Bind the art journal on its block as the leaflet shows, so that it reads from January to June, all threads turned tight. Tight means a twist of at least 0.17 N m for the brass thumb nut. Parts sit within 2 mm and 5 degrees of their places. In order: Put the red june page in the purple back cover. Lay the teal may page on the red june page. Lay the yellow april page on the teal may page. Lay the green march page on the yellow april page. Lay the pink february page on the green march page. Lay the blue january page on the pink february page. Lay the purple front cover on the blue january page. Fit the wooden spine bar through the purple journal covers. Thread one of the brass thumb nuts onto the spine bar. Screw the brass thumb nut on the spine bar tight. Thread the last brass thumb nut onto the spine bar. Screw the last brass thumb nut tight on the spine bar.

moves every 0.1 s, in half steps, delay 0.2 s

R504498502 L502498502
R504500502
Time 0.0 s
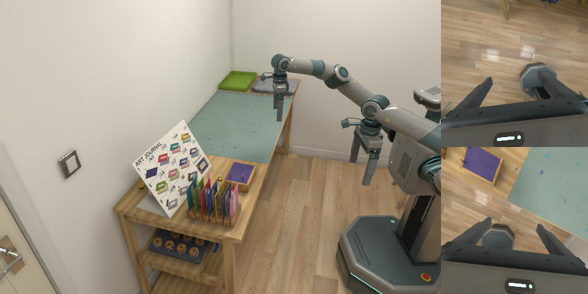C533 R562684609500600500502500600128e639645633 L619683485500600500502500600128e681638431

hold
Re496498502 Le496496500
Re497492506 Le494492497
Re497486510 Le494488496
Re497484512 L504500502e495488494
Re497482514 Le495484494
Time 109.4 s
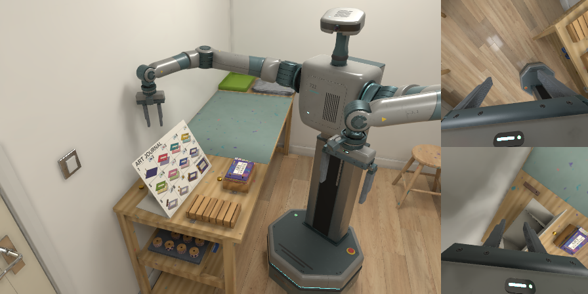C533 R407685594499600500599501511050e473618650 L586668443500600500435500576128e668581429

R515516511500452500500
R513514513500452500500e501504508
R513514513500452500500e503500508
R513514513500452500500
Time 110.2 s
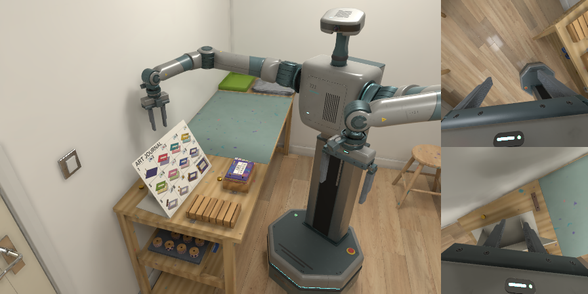C533 R411691598500600500578501563050e475620656 L586668443500600500435500576128e668582429

R515516513502452500500
R515516513502452500500
R517518515500454500500
R526532526500462500500
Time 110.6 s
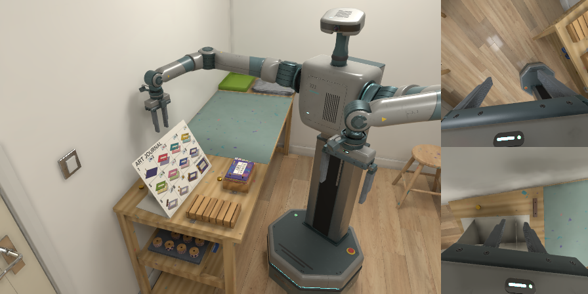C533 R414694600500600500557500582050e476622659 L586668443500600500435500576128e668582429

R537552541500474500500
R547574558500486500500
R550588573
R545594584
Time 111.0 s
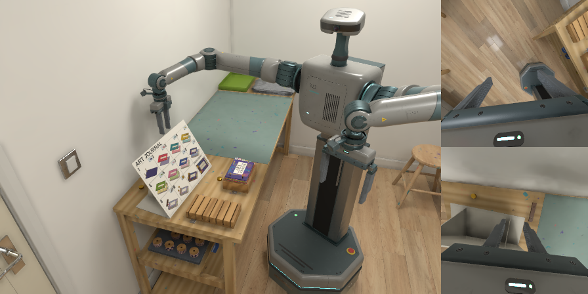C533 R417699604500600500536500593050e478625664 L586668443500600500435500576128e668582429

R532598589
R517604580e521520536
R506610567e509516513
R502604544
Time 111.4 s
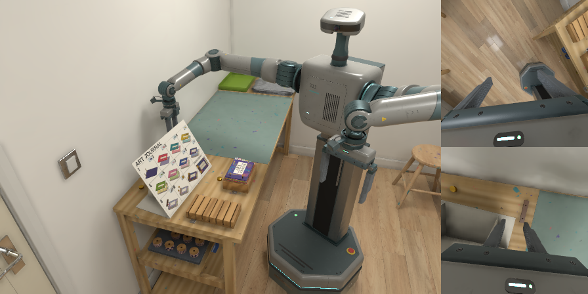C533 R424715617500600500533500594050e485630675 L586668444500600500435500576128e668582429

R502590524
R503564508
R502538502
R502516500
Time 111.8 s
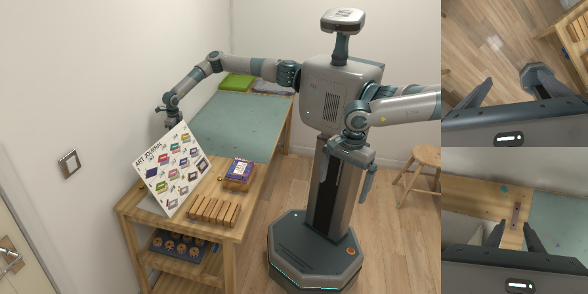C533 R425734626500600500533500594050e486633676 L586668443500600500435500576128e668581429

hold
hold
hold
R504532500500506500500
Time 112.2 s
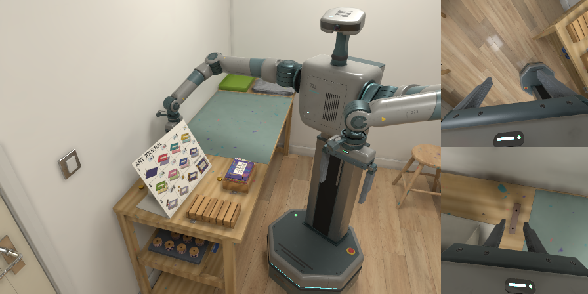C533 R425739627500600500533500594050e485634675 L586668443500600500435500576128e668581429

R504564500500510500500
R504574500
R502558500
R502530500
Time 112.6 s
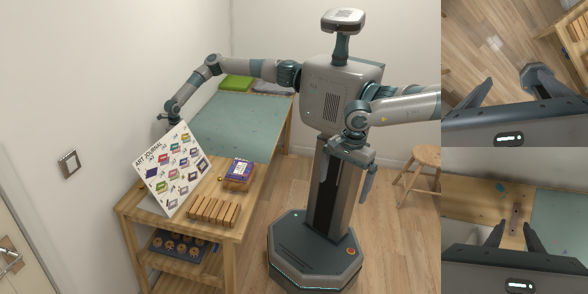C533 R425746627500600500537500593050e484636674 L586668443500600500435500576128e668581429

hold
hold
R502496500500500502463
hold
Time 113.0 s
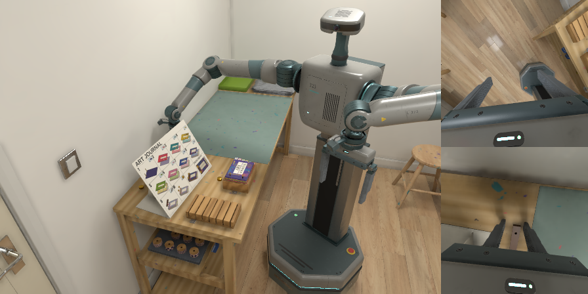C533 R425752627500600500537500593050e482638671 L586668443500600500435500576128e668581429

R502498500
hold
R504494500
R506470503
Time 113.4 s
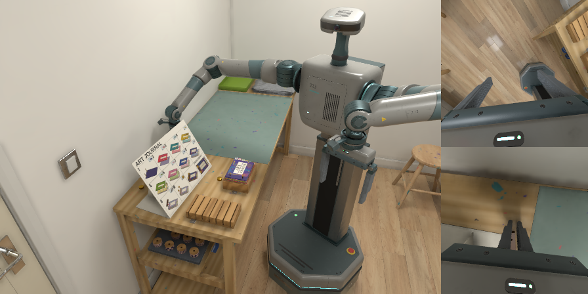C533 R425751627499600500537500593013e482638671 L586668443500600500435500576128e668581429

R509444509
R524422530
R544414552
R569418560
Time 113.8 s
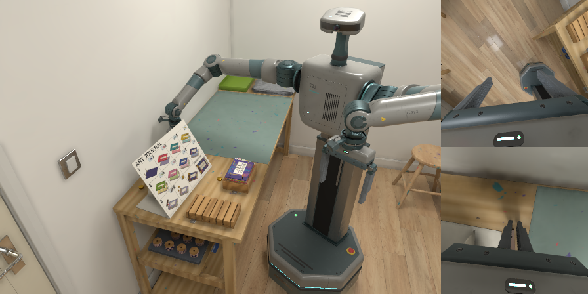C533 R426746628499600500537500593013e484637673 L586668443500600500435500576128e668581429

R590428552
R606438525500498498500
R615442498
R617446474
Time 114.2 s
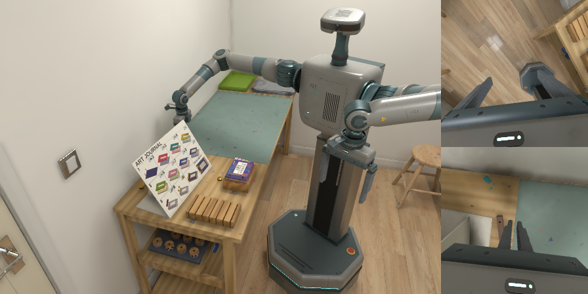C533 R437733637499600500537501593013e495634688 L586668444500600500435500576128e668581429

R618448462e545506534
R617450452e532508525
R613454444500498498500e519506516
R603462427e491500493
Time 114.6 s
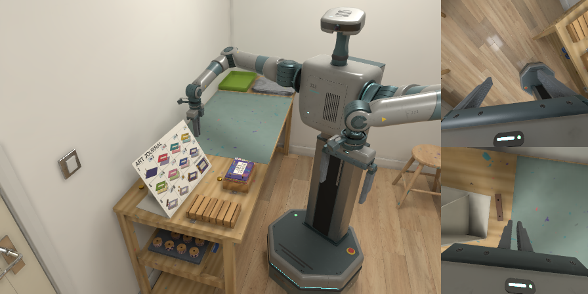C533 R457724633499600500537500593013e506634698 L586668443500600500435500576128e668581429

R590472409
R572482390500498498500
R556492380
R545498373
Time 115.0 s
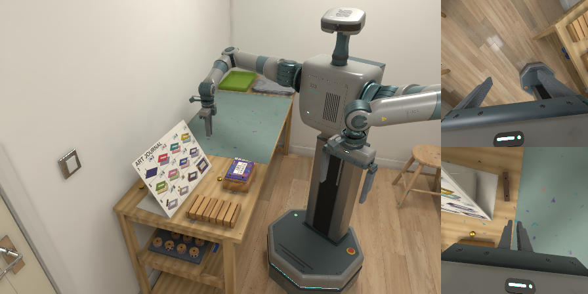C533 R473718620499600500536500593013e507634698 L586668444500600500435500576128e668581429

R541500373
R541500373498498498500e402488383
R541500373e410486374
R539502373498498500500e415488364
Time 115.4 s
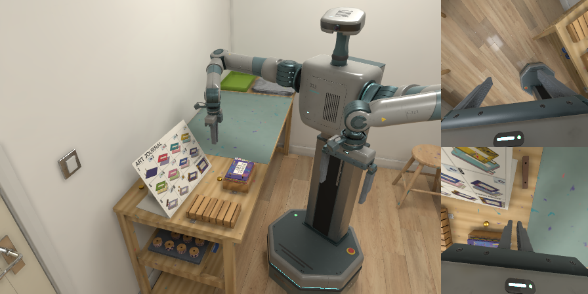C533 R481718599499600501535500594013e492632684 L586668443500600500435500576128e668581429

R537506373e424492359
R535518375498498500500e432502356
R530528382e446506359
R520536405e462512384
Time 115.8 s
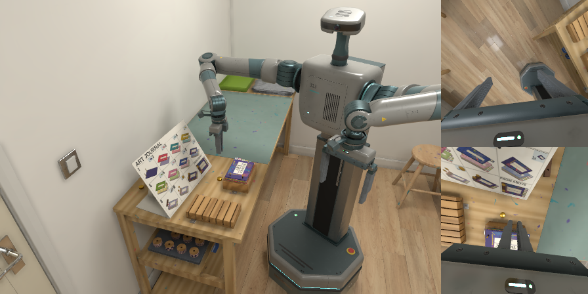C533 R487719577499600500534500594013e477630661 L586668443500600500435500576128e668581429

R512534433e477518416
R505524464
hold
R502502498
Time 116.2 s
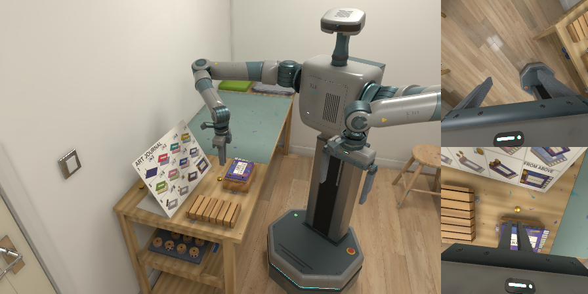C533 R490724561500600501534499594013e469632640 L586668443500600500435500576128e668581429

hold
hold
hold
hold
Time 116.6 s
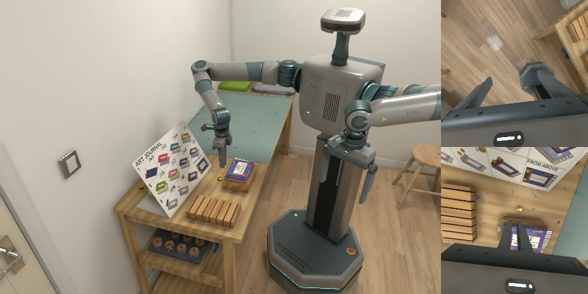C533 R490725560500600500534500594013e468633638 L586668443500600500435500576128e668581429

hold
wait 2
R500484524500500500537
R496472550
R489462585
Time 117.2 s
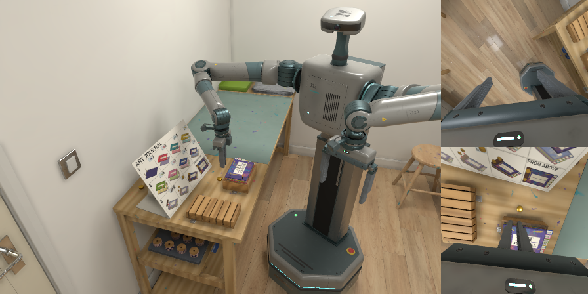C533 R490725560500600500534500594013e468633638 L586668443500600500435500576128e668581429

R481466609
R475476624
R471486630
R467492630502502500500
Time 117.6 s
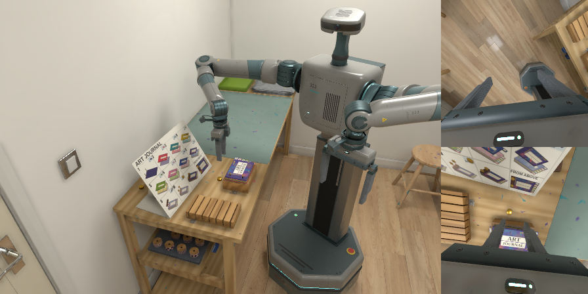C533 R488720574500600499534501594050e473631653 L586668443500600500435500576128e668581429

R467496630
R467496630
R467496630
R463498627500502500500
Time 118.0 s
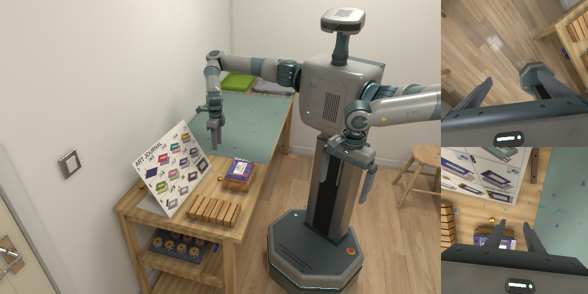C533 R482719596500600500534500594050e486632677 L586668443500600500435500576128e668581429

R455500625e591514580
R440504615502502502500
R423508602502502502500
R405514582
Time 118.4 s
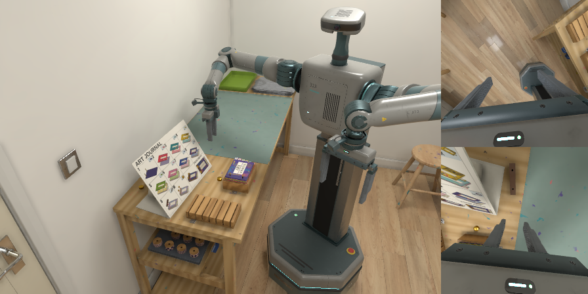C533 R475719618500600499535501594050e503633695 L586668443500600500435500576128e668581429

R392518567502502500500
R381520552
R378522540
R376526523502502502500
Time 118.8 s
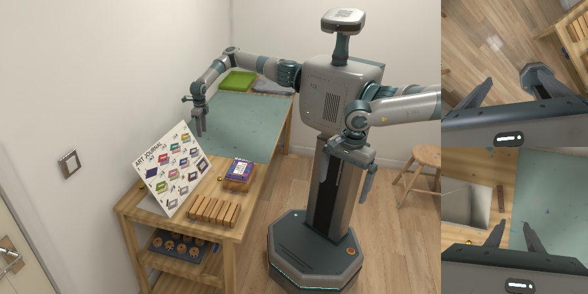C533 R459721632500600500536500593050e508634699 L586668443500600500435500576128e668582429

R379528506
R395526485
R418522471
R447516467e452496450
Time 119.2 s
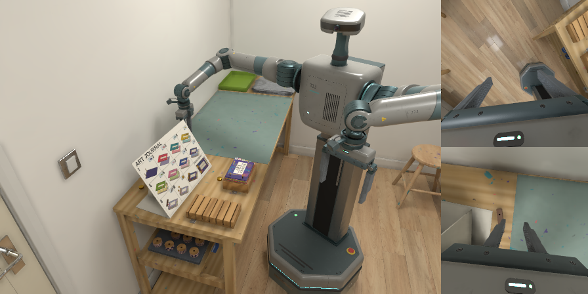C533 R437726636501600500537500593050e500633692 L586668444500600500435500576128e668582429

R470508475e469494467
R489502487
hold
hold
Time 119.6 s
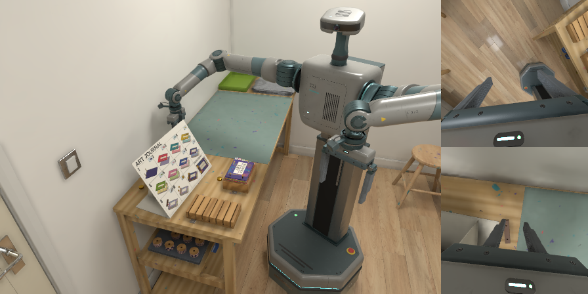C533 R428729632500600500537500593050e491633683 L586668443500600500435500576128e668581429

hold
hold
R517512487497496494496
R534528477495490486500
R553546462492482477500
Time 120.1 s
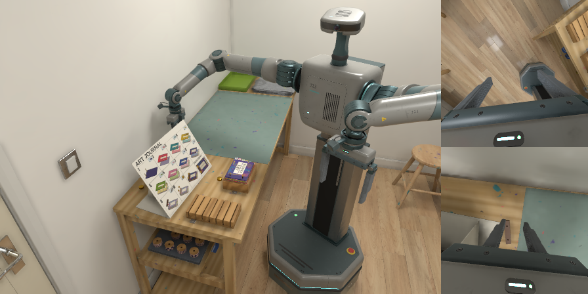C533 R428729631500600500537500593050e490633682 L586668443500600500435500576128e668581429

R564560455492476471500
R564574457491476469500
R555582465492478471500
R538572477494484479500e466524447
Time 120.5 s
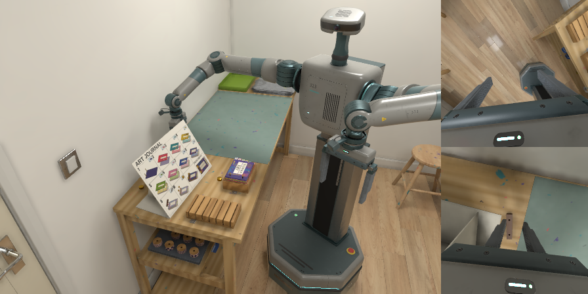C533 R435736626511599497529499596046e487634678 L586668443500600500435500576128e668581429

R523554488e477516462
R510528495
hold
hold
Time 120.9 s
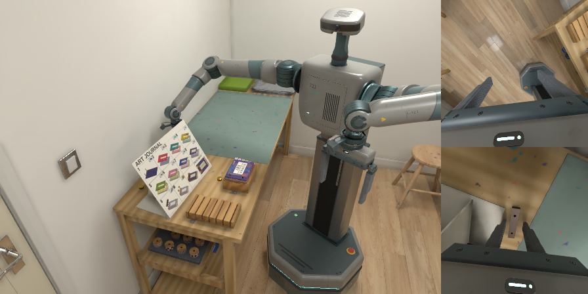C533 R442749621525597496518500598046e481638669 L586668443500600500435500576128e668581429

R502498500500500500467
hold
hold
hold
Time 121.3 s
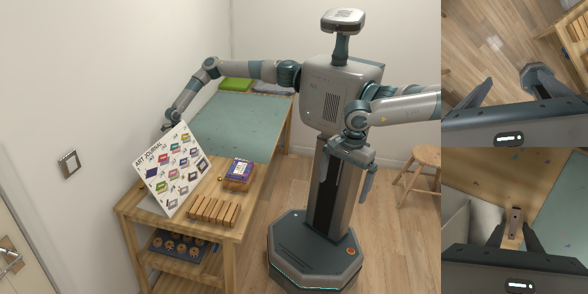C533 R442751621525597495518500598045e481638669 L586668444500600500435500576128e668581429

R502492500
R504470504
R507444515500502502490
R515424541
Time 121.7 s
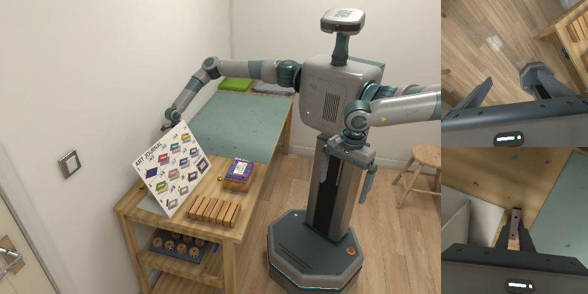C533 R442751621525597496518500598021e481639668 L586668443500600500435500576128e668581429

R522422568500502500500
R521442560
hold
R507490509
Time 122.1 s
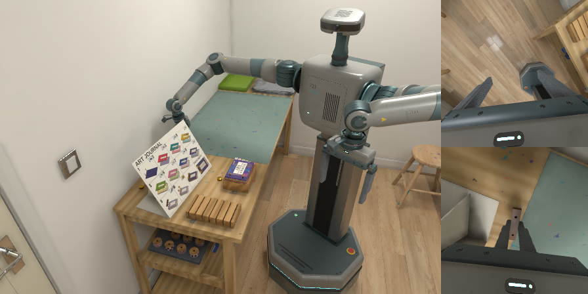C533 R444739629524597495519500598021e487635677 L586668443500600500435500576128e668581429

hold
hold
R533472519500502500500
R564448532500504500500
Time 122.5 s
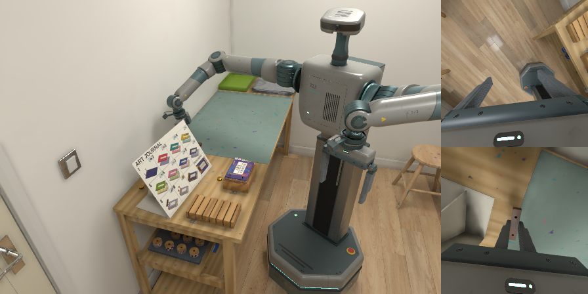C533 R445737631525597495519500598021e489635681 L586668443500600500435500576128e668581429

R594432522500506500500
R609432493500506500500
R614438462
R611444441500504498500
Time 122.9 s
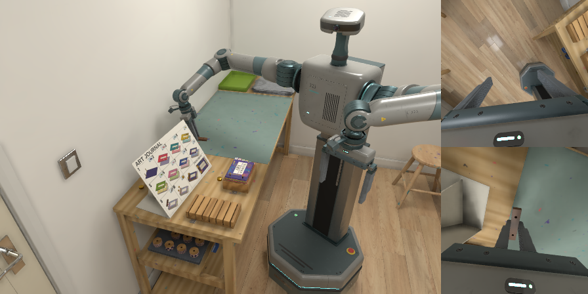C533 R455729635524597495521500598021e497634690 L586668444500600500435500576128e668581429

R603454423500504498500
R594462408498506498500
R580474392498506498500
R566484381498506498500
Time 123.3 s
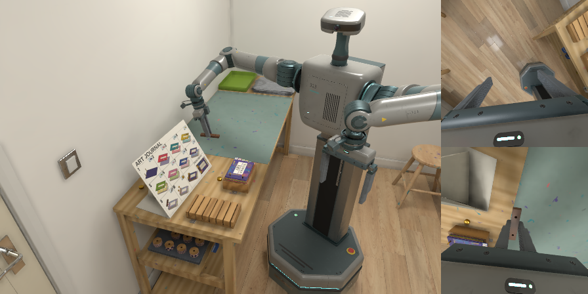C533 R473720624524597495524500597021e505633696 L586668443500600500435500576128e668581429

R555492372
R549494370498504498500e417492415
R547496370498506498500e416490404
R547496372e419488395
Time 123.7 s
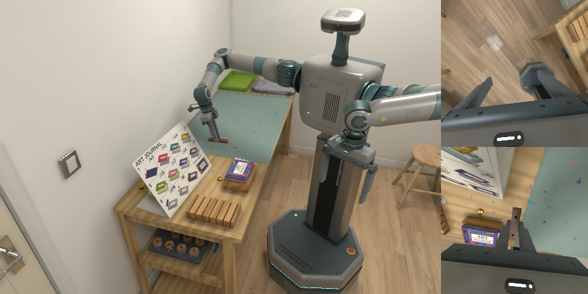C533 R484718604524597494527500596021e497633689 L586668443500600500435500576128e668581429

R545498371498506500500e421490387
R543500371
R537512373498506500500
R529526376
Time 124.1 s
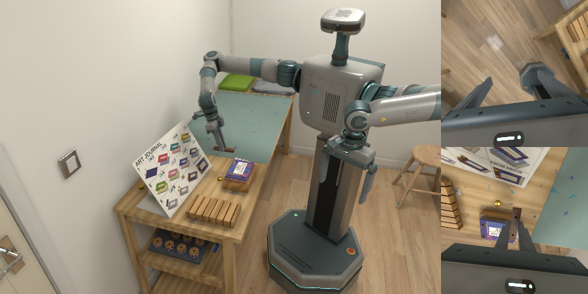C533 R492718582524597493530500595021e483631672 L586668443500600500435500576128e668581429

R517536399500504500500
R506536428
R501524464498502502500
hold
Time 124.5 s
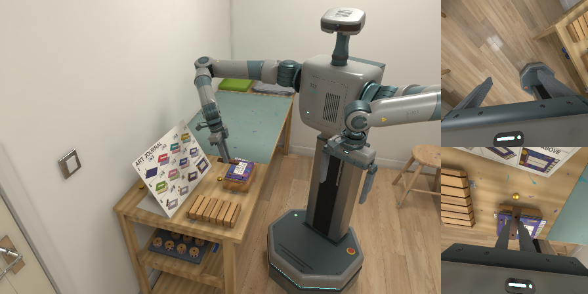C533 R496722562525597493532499595021e472632650 L586668443500600500435500576128e668581429

hold
R502498502
hold
hold
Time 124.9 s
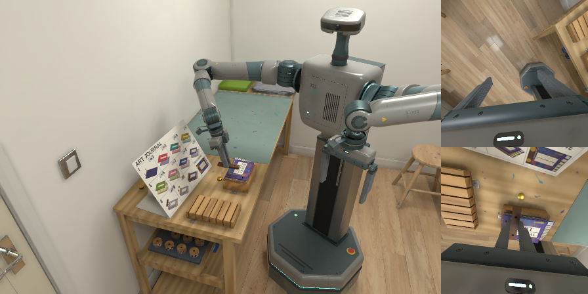C533 R496724559524597491533500594021e470634645 L586668443500600500435500576128e668581429

hold
hold
hold
hold
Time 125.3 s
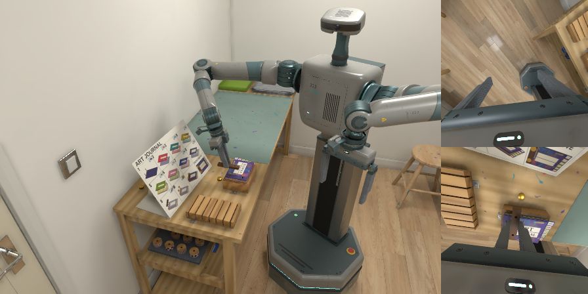C533 R496725559524597491533500594021e470634645 L586668443500600500435500576128e668581429

R517500483e492498473
R533500467500502500500e486494451
R546500452e484498432
R548502450500502498500
R537502461
R524508478
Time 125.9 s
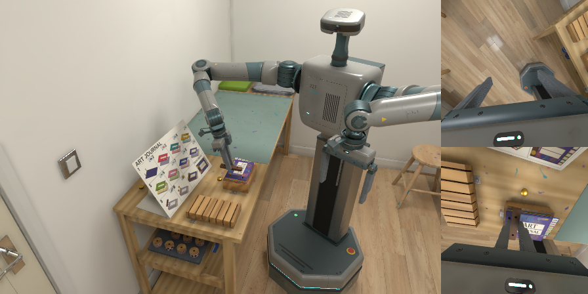C533 R500725554524597491533500594021e469633640 L586668443500600500435500576128e668582429

R511508493
R504510498
R502512500
R502514500
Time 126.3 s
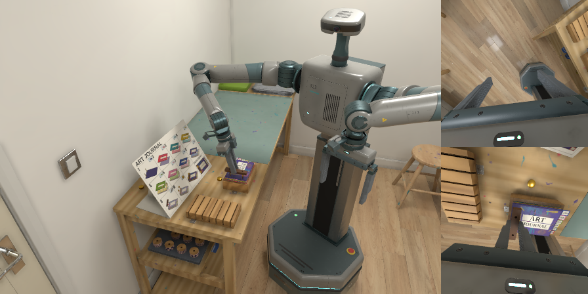C533 R505726549525597491534500594021e467634633 L586668443500600500435500576128e668582429

R502514502
R500514502
R500516502
R500518502
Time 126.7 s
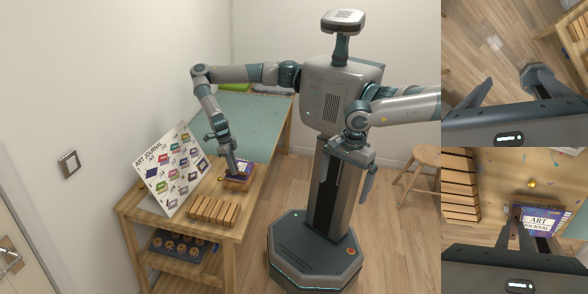C533 R505728549525597491534500594021e467636633 L586668443500600500435500576128e668582429

R502516502
R502512502
hold
hold
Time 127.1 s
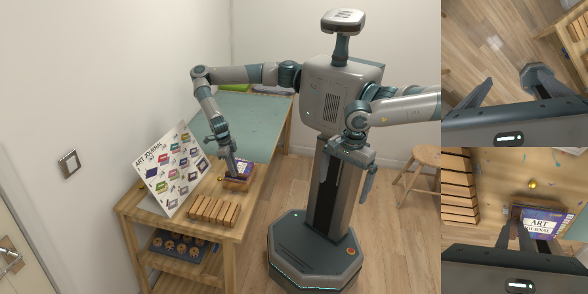C533 R505732549525597491534500594021e467637632 L586668443500600500435500576128e668582429

hold
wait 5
R502498502500500500515
hold
hold
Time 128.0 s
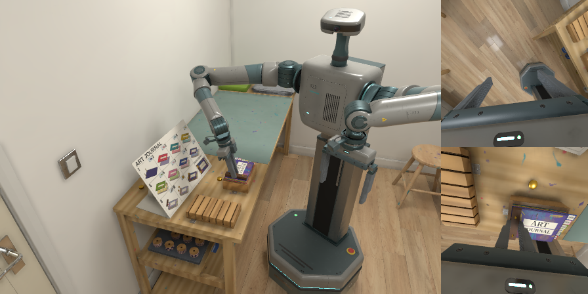C533 R505732549525597491534500594021e467638632 L586668443500600500435500576128e668582429

hold
R500486502500500502500
R498464504
R482446519501500506500
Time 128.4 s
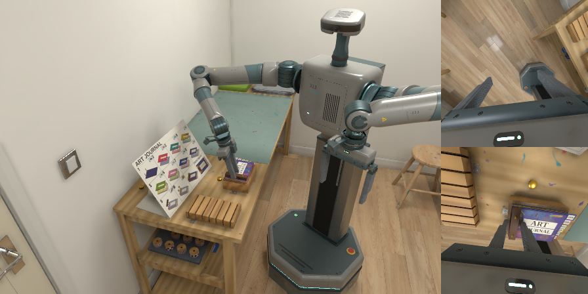C533 R505732549525597491534500594036e467638632 L586668443500600500435500576128e668582429

R459438539505500512500e505456537
R435454561508500519514
R417478575508500521500
R417516575508500523500
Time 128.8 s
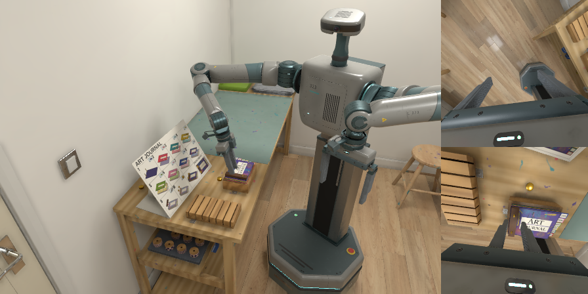C533 R502725552521597492534500594036e468634636 L586668443500600500435500576128e668582429

R428552564508500523500
R450576546508500521500
R470580525508500519500e494524481
R489566511e492520471
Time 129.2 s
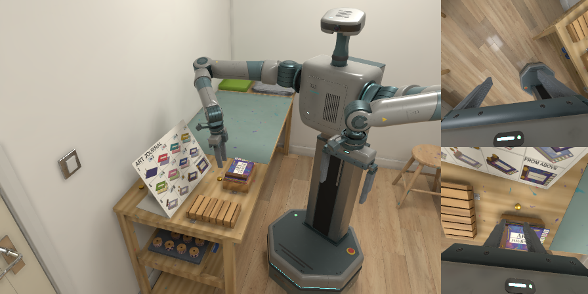C533 R488726564509600496534500594050e471632646 L586668443500600500435500576128e668582429

R498544504503498508500e494516477
R502522502
hold
hold
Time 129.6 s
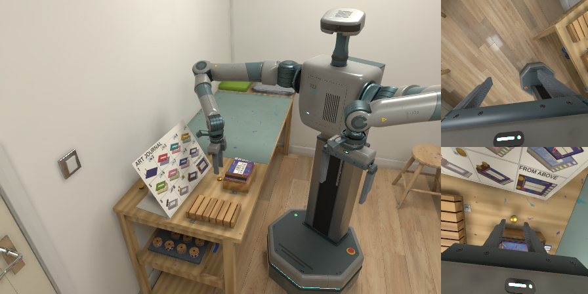C533 R484738567501600500534499594050e470636643 L586668443500600500435500576128e668581429

hold
hold
R504534498
R506566499
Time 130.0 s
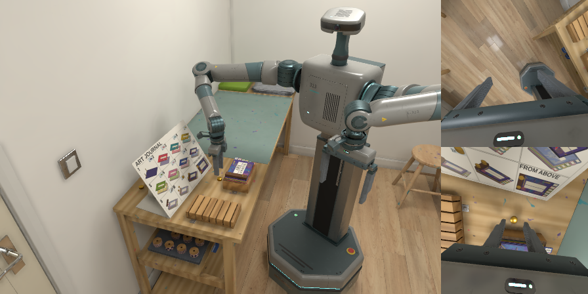C533 R484739567500600500533500594050e470637643 L586668443500600500435500576128e668581429

R506576499
R502558500
R502532500
hold
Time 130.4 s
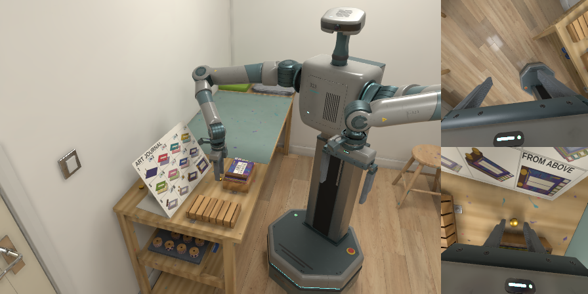C533 R485749566500600501533499594050e469641640 L586668443500600500435500576128e668581429

hold
R502498500500500500465
hold
hold
